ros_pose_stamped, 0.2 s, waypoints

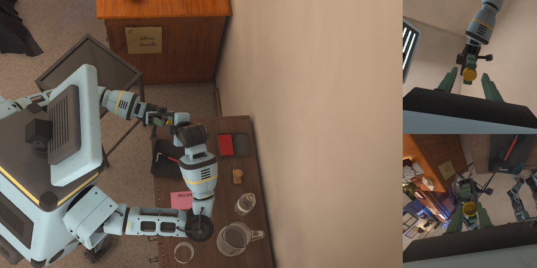R 458 -221 364, 20 59 -79, -64 -53 -56, 31. L 462 -211 350, -20 -60 77, 75 -60 -27, 56. Camera -26 -599 1754, 35 18 -92, 63 -77 9
right_pose: {position: {x: 0.4583, y: -0.2207, z: 0.3637}, orientation: {x: -0.874, y: 0.359, z: 0.020, w: 0.327}}
right_gripper: {position: 0.0305}
left_pose: {position: {x: 0.4624, y: -0.2108, z: 0.3498}, orientation: {x: 0.223, y: 0.251, z: -0.867, w: 0.369}}
left_gripper: {position: 0.0556}

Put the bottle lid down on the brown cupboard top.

right_pose: {position: {x: 0.4562, y: -0.2280, z: 0.3697}, orientation: {x: -0.874, y: 0.359, z: 0.019, w: 0.327}}
right_gripper: {position: 0.0258}
left_pose: {position: {x: 0.4639, y: -0.2066, z: 0.3438}, orientation: {x: 0.223, y: 0.250, z: -0.867, w: 0.369}}
